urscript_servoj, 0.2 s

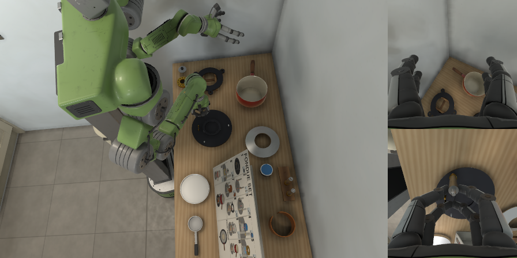R joints -49 -55 74 71 145 110 -160, 248 -3 863, 0 0 -100, 99 -11 0, 10, tips 18 -11 146, 18 16 146, -18 4 146, -18 -5 145. L joints -16 -65 76 114 128 90 -90, 457 200 1163, 79 21 -58, 26 -96 0, 126, tips 18 74 147, 18 -74 147, -18 -74 147, -18 74 147. Torso joints 808. Base. Camera 202 -607 2040, -1 40 -91, 96 -24 -11
servoj([-0.8579, -0.9594, 1.2971, 1.2318, 2.5253, 1.9136, -2.7935]) # right
rq_move(234) # right
set_thumb([0.018, -0.011, 0.146]) # right
set_index([0.018, 0.016, 0.146]) # right
set_middle([-0.018, 0.004, 0.146]) # right
set_ring([-0.018, -0.005, 0.145]) # right
servoj([-0.2798, -1.1362, 1.3190, 1.9896, 2.2268, 1.5681, -1.5737]) # left
rq_move(0) # left
set_thumb([0.018, 0.074, 0.147]) # left
set_index([0.018, -0.074, 0.147]) # left
set_middle([-0.018, -0.074, 0.147]) # left
set_ring([-0.018, 0.074, 0.147]) # left
set_torso([0.808])
set_base([0.000, 0.000, 0.0000])

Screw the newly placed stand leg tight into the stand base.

servoj([-0.8792, -0.9411, 1.2551, 1.2728, 2.5143, 1.9380, -2.4705]) # right
rq_move(255) # right
set_thumb([0.018, 0.010, 0.135]) # right
set_index([0.018, -0.015, 0.129]) # right
set_middle([-0.018, -0.025, 0.127]) # right
set_ring([-0.018, 0.023, 0.127]) # right
set_base([0.000, 0.000, 0.0001])
